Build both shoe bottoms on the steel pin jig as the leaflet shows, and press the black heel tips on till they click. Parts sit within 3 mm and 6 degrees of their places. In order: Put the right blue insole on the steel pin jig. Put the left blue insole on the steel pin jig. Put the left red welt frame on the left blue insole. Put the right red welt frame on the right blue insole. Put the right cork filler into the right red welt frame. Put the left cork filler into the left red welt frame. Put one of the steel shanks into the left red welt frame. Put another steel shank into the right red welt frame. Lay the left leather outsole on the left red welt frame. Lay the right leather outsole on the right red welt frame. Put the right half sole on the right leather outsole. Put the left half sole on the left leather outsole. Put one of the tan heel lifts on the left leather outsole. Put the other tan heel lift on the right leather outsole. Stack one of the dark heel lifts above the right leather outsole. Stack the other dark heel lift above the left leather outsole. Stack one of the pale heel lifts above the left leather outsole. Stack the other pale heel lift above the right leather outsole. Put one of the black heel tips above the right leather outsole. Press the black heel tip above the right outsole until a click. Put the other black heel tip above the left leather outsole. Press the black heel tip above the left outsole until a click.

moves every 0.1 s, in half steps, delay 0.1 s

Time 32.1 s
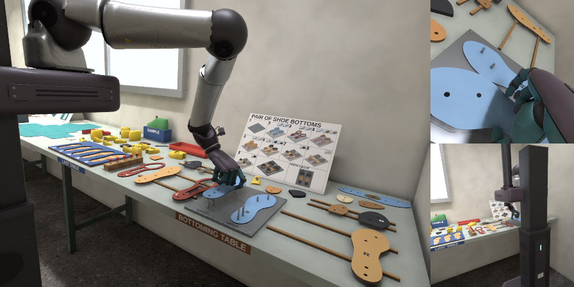C513 R516582444504600506583500445033t514514609i515580609m506545563r490543556l478541551e502471390

R498498500500502500500
hold
R498502500500504500500
R498506500
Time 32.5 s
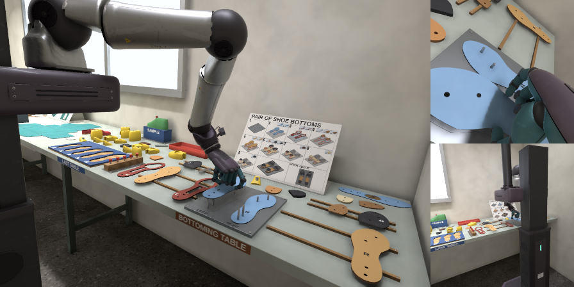C513 R515582444504600506583500444033t514514609i515580609m506545563r490543556l478541551e502471391

hold
hold
hold
hold
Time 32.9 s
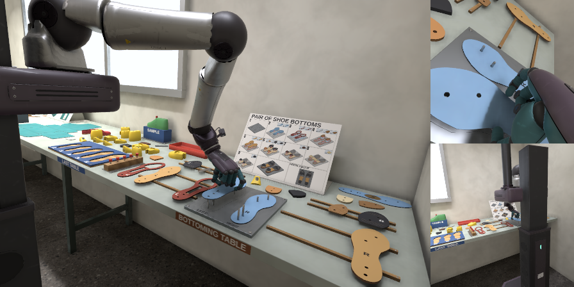C513 R515583444504600505582500443033t514514609i515580609m506545563r490543556l478541551e502472391

R500500498
hold
R500502498
R498504498
